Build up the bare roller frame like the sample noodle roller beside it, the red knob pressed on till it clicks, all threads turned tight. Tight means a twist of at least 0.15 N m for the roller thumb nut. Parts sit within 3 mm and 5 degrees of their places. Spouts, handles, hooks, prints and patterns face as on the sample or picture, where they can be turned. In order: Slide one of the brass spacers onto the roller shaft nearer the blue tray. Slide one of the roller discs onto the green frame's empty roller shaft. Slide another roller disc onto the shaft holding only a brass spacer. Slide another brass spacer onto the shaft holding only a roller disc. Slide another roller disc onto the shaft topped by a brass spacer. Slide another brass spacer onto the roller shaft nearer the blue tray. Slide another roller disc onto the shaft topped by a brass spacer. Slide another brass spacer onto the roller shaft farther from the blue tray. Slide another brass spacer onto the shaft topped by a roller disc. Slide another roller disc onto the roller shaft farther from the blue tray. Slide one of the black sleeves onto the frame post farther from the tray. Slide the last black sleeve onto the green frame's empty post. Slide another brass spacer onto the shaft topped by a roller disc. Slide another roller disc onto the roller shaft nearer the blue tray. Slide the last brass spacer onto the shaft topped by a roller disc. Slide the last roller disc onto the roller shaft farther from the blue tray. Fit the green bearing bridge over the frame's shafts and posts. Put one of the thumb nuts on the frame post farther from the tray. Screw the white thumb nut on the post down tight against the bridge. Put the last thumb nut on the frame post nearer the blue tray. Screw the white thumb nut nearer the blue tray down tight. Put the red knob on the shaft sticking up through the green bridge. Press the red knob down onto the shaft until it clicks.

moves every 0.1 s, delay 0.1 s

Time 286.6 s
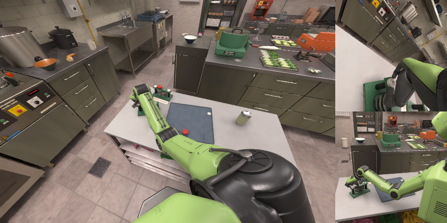C548 R449638391517595528415500553017t517524606i517570608m506544574r490540566e499610307 E472549

R500500499511487494500i500495500
R500500499507493496500i501495500
R500500500502498499500t500501500i500501500
Rt500502500i500501500
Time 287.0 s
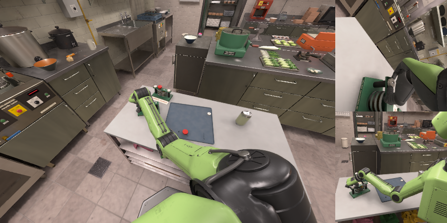C548 R449637391518589543408500540010t517529607i518565608m506544574r490540566e500613304 E472549

R500500500499501500500t500502499i501495498
R500500500495506503500t501511494i503485493m500500498r500500497
R500500501490511505500t502519490i504479488m500500497
R501500501488514506500t503521489i504478487m500500497r500500497
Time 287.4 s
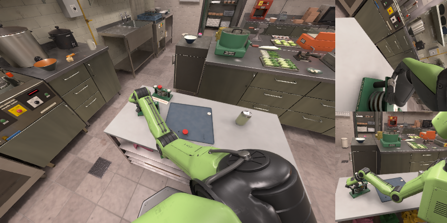C548 R449637391518591537411499545008t517530606i519564608m506544573r490540564e499611306 E472549

R501500501488516508500t503522488i504477486m500500497r500500497
R502500501488518509500m500500497
R502501501489518509500m500500497r500500497
R502501501490518509500m500500497r500501497
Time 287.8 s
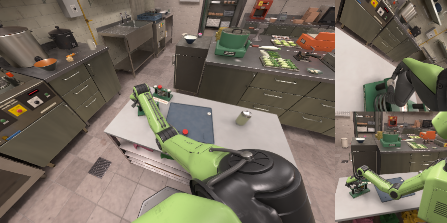C548 R449637391512598513427500568008t517531606i518564608m506544568r490540561e499608310 E472549

R502501501491519510500
R502502501492519510500m500500497r500501497
R502502501493519511500
R502502500493519511500
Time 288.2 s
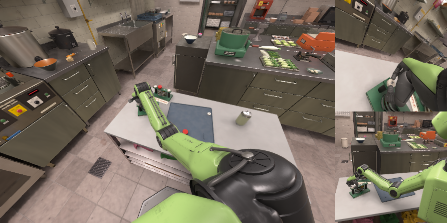C548 R449637391500600501445500584008t517530606i518563608m506544565r490541557e500608311 E472549

R502502500494518512500m500501498r500501499
R502502500495517511500
R502502500496515510500
R502502500498509506500
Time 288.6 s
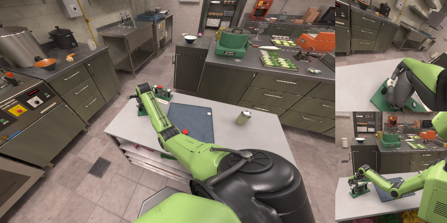C548 R449637390483598494469500595009t517530607i518563608m506545563r490542556e502610309 E472549

hold
R501502500
hold
R500500500
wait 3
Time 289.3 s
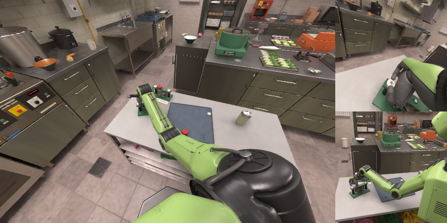C548 R449637390479598494474500597009t517530607i518563608m506545563r490543556e502610309 E472549

R500500500
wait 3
Rt504522488i505479486r500501500
R500501500t502511495i502489494
R501502500t500499500i501500500r500499500
R501503500t500498500i500502500r500499500
Rt500497500i500503500
Rt499496500i499504500
Rt499494500i499506499m500499503r500499503
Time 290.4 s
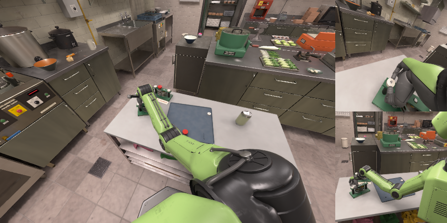C548 R449638390479598494474500597013t517527607i518566608m506545563r490542556e503610309 E472549

Rt500497500m500499507r500499505
Ri499502500m500498507r500499505
Rm500500506r500499506
Ri500499500m500500505r500499505
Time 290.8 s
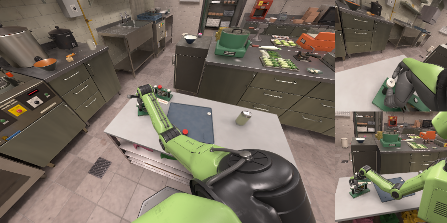C548 R449638390479598494474500597018t517524607i517570608m506543571r490540563e503610309 E472549

hold
hold
Rr500500501
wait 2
R499499499502494496500t500499500i500501500
R498498499503487492500
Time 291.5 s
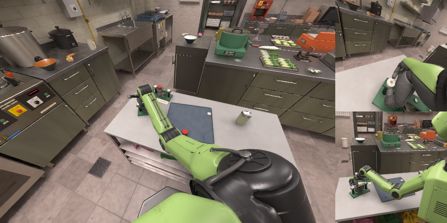C548 R449638390480598494473500596017t517524607i517570608m506543574r490540566e502610309 E472549

R497498499504484489500
R497499499505482489500
R498500499506481489500
R499499500507481489500
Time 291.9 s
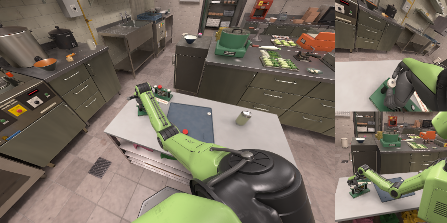C548 R448638390497600499450500586019t517523607i517571608m506543574r490540566e500608310 E472549

R499500499508482490500
R499500499509482490500
R499500499509482490500
R499500499510482491500t501504500i501496500
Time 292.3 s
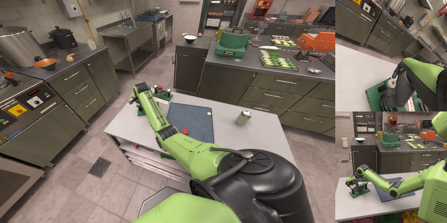C548 R449637390511599512428500569019t517523607i517571608m506543574r490540566e499608309 E472549

R499500499511484492500t501505500i501495500
R499500499510486494500i500495500
R500500499506492496500i500495500
Rt500501500i501495500
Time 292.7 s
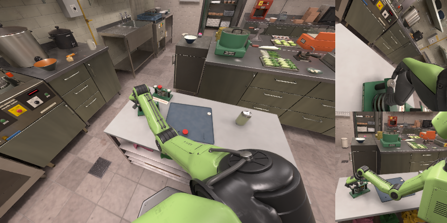C548 R449637391517594530414500551012t518528607i517566608m506543574r490540566e499610307 E472549

R500500500t500502500i501497500
Rt500503499i500500499
Rt500500499i500499499
R500500500499501500500t500507496i501490495m500500499r500500499
R500500500497504502500t501516492i503482490m500500497r500500497
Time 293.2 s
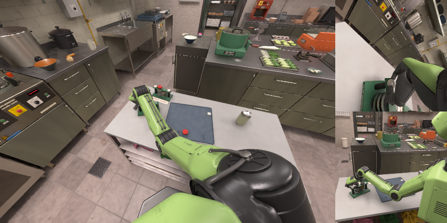C548 R449637391517594530414500550009t518529606i518564608m506543574r490540566e499610307 E472549

R500499501494508504500t503522488i505477486
R500500500492511505500t502520490i502480488m500500497r500500497
R501500499491513506500t504523487i500479487m500500497r500500497
R502500501491515507500i503478486m500500497
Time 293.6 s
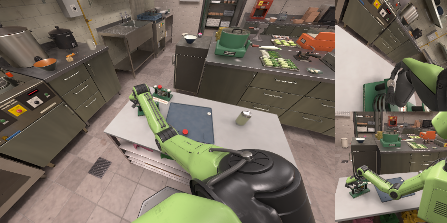C548 R448637391515597519421500561008t515530607i519563608m506543570r490540562e499608309 E472549

R502500501491517509500m500500497r500501497
R502501501492518509500i504478485m500500497r500501497
R502501501492517509500
R503501501493518510500m500500497r500501497
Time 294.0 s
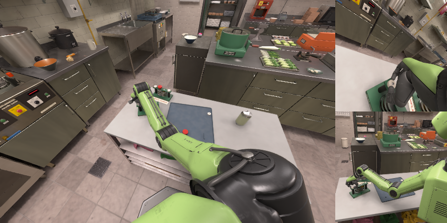C548 R448637390503600503440500580008t515530607i519563609m506543566r490541558e499607311 E472549

R503502500494518510500
R503502500495517510500
R503502500495517510500m500501498r500502499
R503502500496515510500
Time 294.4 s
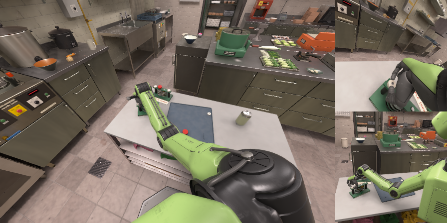C548 R448637390489599496460499592008t514530607i519563609m506543564r490542556e501609310 E472549

R503502500497512508500
R502502500498508505500
R502502500
hold
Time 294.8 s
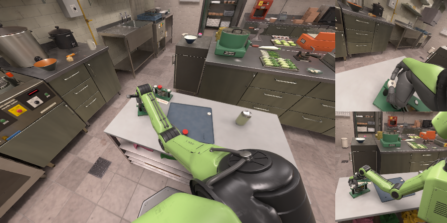C548 R448637390479598495473499596008t514530607i519563609m506544562r490544556e502610309 E472549

Rt509522487m500501500
Rt506517491i502482489
Rt502506497i500493497m500500501
Rt499499500i499501500m500499500
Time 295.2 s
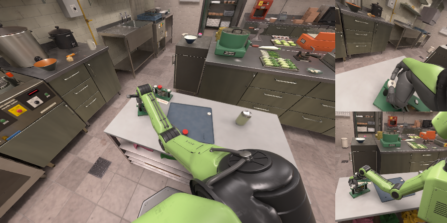C548 R448637390479598495474499596009t515530607i520563609m506545562r490544556e502610309 E472549

R501502499t499498500i499502500
Rt499496501i500504500
Rt499495502i500504500
Rt501494499i499508499m500499505r500498504
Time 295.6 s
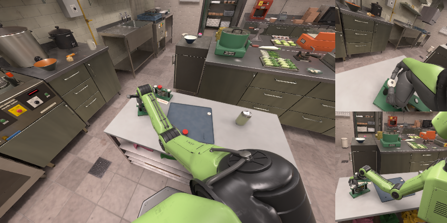C548 R448638390479598494474500597013t514527607i519566609m506544562r490544556e502611308 E472549

Rt502496499i498505499m500500507r500499505
Rm500501507r500499505
Rt502500500i499500500m500500506r500499505
Ri499499500m500499505r500499505
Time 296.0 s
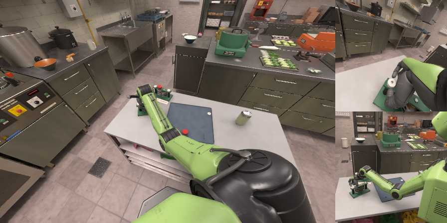C548 R448638390479598494474500597020t516523607i517572608m506544571r490542562e502611308 E472549

Rr500499504
hold
Rr500499501
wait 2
R499500500501494496500
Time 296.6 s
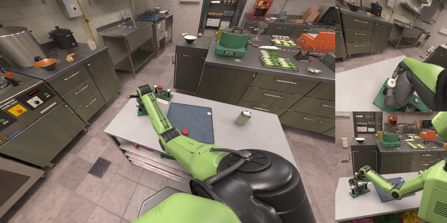C548 R448638390479598495474500597019t517523607i517571608m506543574r490540566e502611308 E472549

R499500500503488492500
R499499500504485490500
R499500500504484489500
R499500500505483489500
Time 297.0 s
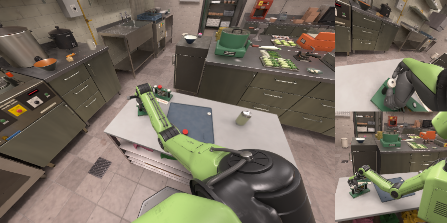C548 R448638390492600496457500590019t517523607i517571608m506543574r490540566e501608310 E472549

R499499500507483490500
R499500499507483491500
R499500499507483491500
R499500499508483491500
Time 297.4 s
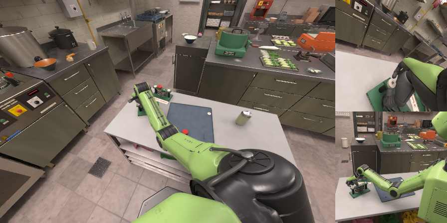C548 R449638390507600506435500576019t517523607i517571608m506543574r490540566e499607310 E472549

R499500499509483492500t501504500i501496500
R499500499509485493500t501505500i501495500
R499499500508487494500i501495500
R500500500505493496500i500495500
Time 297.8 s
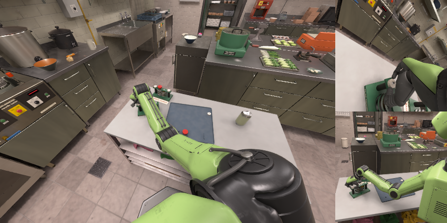C548 R449637391516596524418500557012t518527607i518566608m506543574r490540566e499609308 E472549

Rt500501500i500495500
R500500500500500500500t500502500i501495500
Rt500503500i500500499
Rt500503499i501496498
Rt501511494i502487493m500500498r500500498
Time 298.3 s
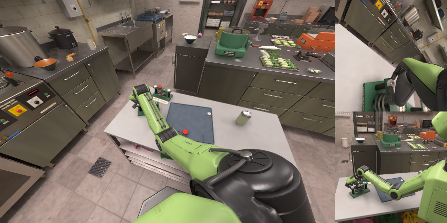C548 R449637391516595525417500555008t518530607i518564608m506543574r490540566e499609308 E472549

R500500500497504502500t502519489i504480488m500500497r500500497
R500500500495507504500t503522488i505478486m500500497
R501500500494510505500t503523487i505477486m500500497r500500497
R501500500493512506500m500500497r500500497
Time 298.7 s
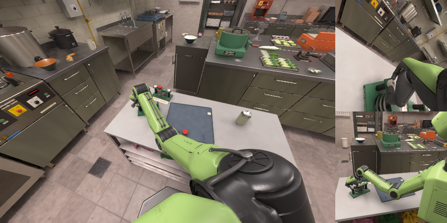C548 R448637391514597518422500563008t516530607i518563608m507543570r490540563e499608309 E472549

R502500500492515507500m500500497
R502501500491517509500m500500497r500501497
R503501501492518509500
R503501500492518510500t508524485m500500497r500501497
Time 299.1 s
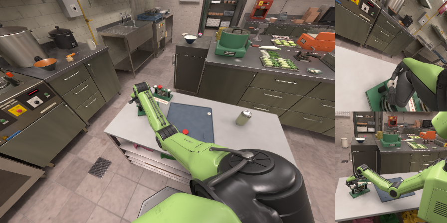C548 R448637390504600504439499579008t513530608i518563608m507543567r490541559e499607310 E472549

R504501500493519510500
R504502500494518511500
R504502500495516510500m500501498r500501499
R504502500495514509500
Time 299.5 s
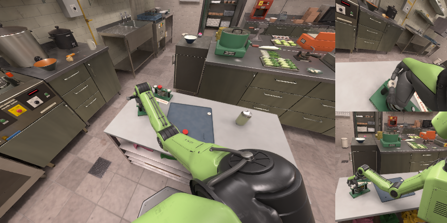C548 R448637390487599496462499593008t511530607i519563608m507544564r490542557e501609310 E472549

R504502500496512508500
R504502500497510507500
R504503500498507504500
Rt512523485m500501500r500501499
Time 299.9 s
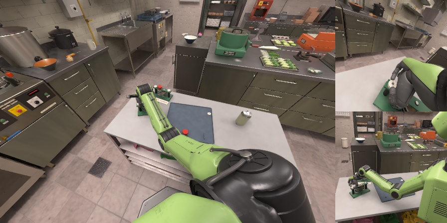C548 R448637390479598495473499596008t510531607i519563609m507544563r490542556e502610309 E472549

hold
hold
R500500500500500500500
Rt513524485
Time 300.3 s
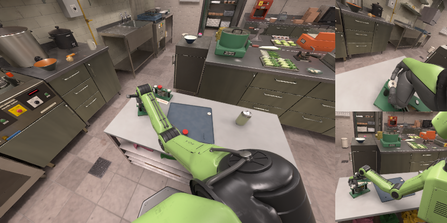C548 R447637390479598495472499596009t511530607i519563609m507545563r490543555e502610309 E472549

hold
hold
R500500500500500500500
hold
Rt513524484i504477485
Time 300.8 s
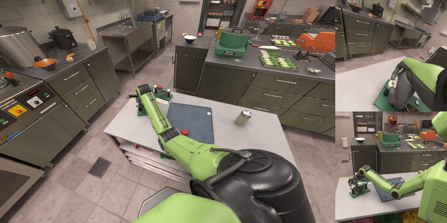C548 R447637390479598495472499596009t513530607i519563609m507545563r490543555e501610309 E472549

hold
Rt509518491i502483491
R502502500t502506498i501494498
R504503500499502500500t499499500i501500500
Rt499497500i501502500
R503504500t498495501i500504500
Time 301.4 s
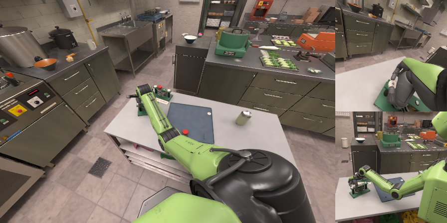C548 R448637390479598495473500596009t513530607i519564609m507545563r490543555e502610309 E472549

R503503501500501500500t498495500i499505500m500500501r500500501
R502500501t502495499i499507499m500499505r500498505
Rt504497499i499504499m500498507r500499505
Ri499502499m500499508r500499505
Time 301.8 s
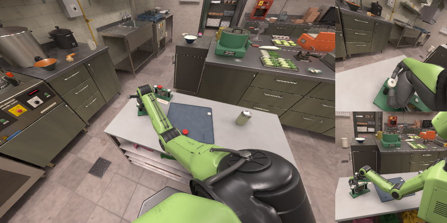C548 R448638390479598494474500597019t513524607i518571609m507544566r490542558e502611309 E472549

Rm500500506r500499505
Rt501500500r500499504
R499499500t501500500m500500502r500499504
hold
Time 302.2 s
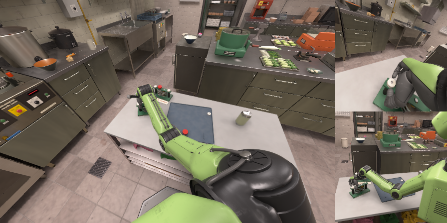C548 R449638390479598494474500597019t516523607i517572608m507544573r490541564e502611309 E472549

hold
R500499499
R501494499
R503488499
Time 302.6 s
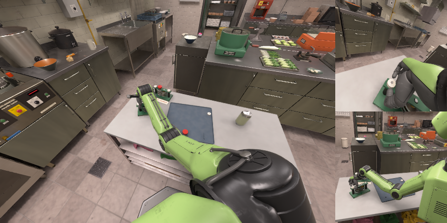C548 R449637390479598494474500597019t516523607i517572608m507543574r490540566e502611309 E472549

R513483499500502499500
R526483498500503498500
R542490496501506496500
R553497495501508495500
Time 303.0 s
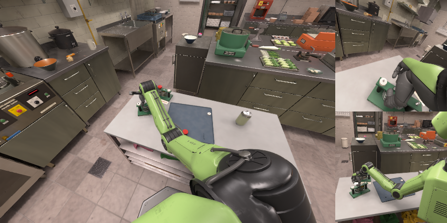C548 R463630389483598497481500598019t516523607i517572608m507543574r490540566e508613309 E472549

R559501494501510495500
R562503494500512494500
R563505494500513494500
R563506494500514494500
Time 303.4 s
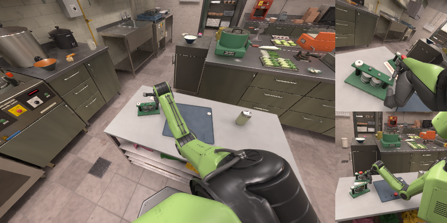C548 R486632386489599500497499600019t516523607i517572608m507543574r490540566e526620306 E472549

R563507494499516494500
R562507494499517494500
R562508494498518494500
R563509494498520494500
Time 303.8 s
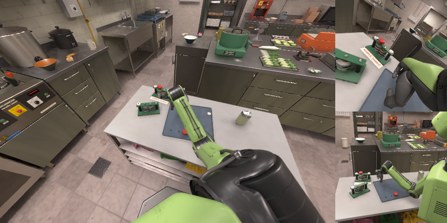C548 R517635383499600500526500597019t516523607i517572608m507543574r490540566e545621304 E472549

R563510494498522494500
R562511494498524495500
R560511495497525495500
R557511495497526495500
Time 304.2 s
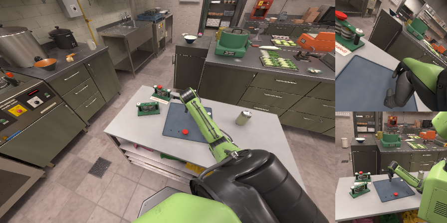C548 R540640381505600496555500584019t516523607i517572608m507543574r490540566e562617303 E472549

R551511495497526496500
R547511495497526496500
R542510496497525497500
R537509496497525498500
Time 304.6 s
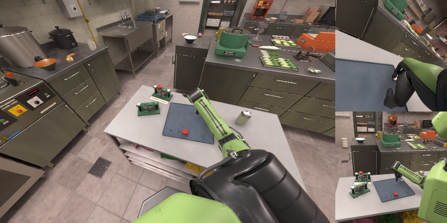C548 R561645379507599489583500556019t516523607i517572608m507543574r490540566e568612304 E472549

R530508496497522498500
R523508497498518499500
R517507498499513499500
R513507498499509499500
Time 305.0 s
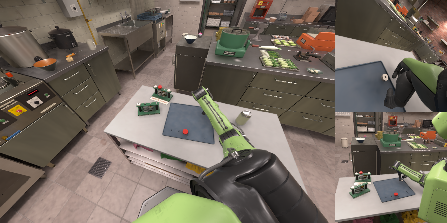C548 R571649378505599484595500531019t516523607i517572608m507543574r490540566e568610307 E472549

R508507498
R504505499
R501503500500500500500
hold
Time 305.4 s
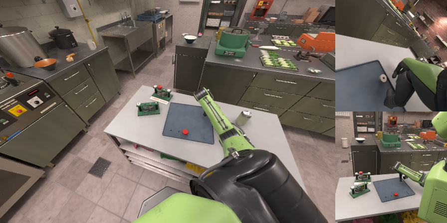C548 R574651377505598483596500527019t516523607i517572608m507543574r490540566e568610307 E472549

hold
hold
R500501500500499500500
R501503501500497500500
R501505502500495500500
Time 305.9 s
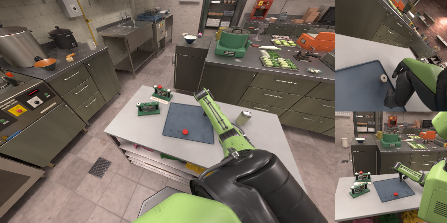C548 R574652378505598483596500530019t516523607i517572608m507543574r490540566e569610307 E472549

R501506503500494500500
R501507503500494500500
R500507502500494500500
R499505502500495500500
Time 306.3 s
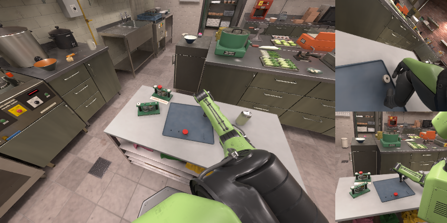C548 R574655379507598484593500537019t516523607i517572608m507543574r490540566e569611306 E472549

R498503502500495500500
R497501501500495500500
R496500500500496500500
R496500500500496500500
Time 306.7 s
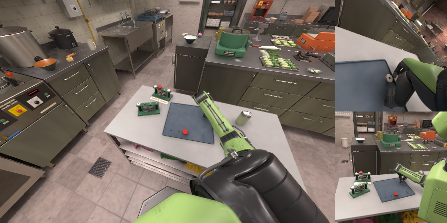C548 R573655379508598484590500544019t516523607i517572608m507543574r490540566e570611305 E472549

R495500500500496500500
R495501500500496500500
R496501500500496500500
R496501500500496500500i500499500
